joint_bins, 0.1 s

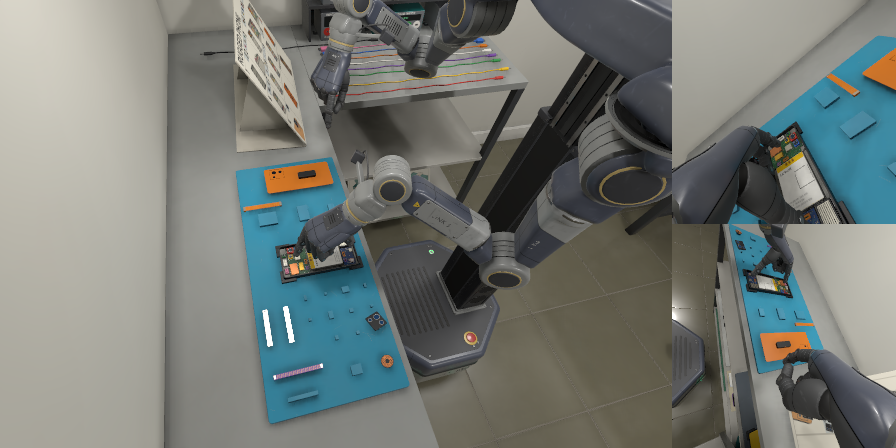R joints 90 43 -69 120 68 -104 -31, 334 -300 931, -14 -13 -98, 69 70 -19, 0, tips 33 78 94, 28 109 121, 5 40 64, -10 37 59, -22 38 55. L joints -33 10 5 108 -18 -85 26, 446 53 846, -1 0 -100, -100 -1 1, 72, tips 15 12 123, 15 -106 124, 6 -43 75, -10 -40 66, -21 -39 59. Torso joints 576. Base. Camera 553 447 1518, -18 -55 -82, -97 24 5

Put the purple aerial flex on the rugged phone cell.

128 128 128 128 128 128 128 0 128 128 128 128 128 128 128 128 128 128 128 128 128 128 128 130 128 129 129 131 129 123 185 128 125 128 128 133 129 128 128 128 128 128 128 128 128 128 128 128 128 128
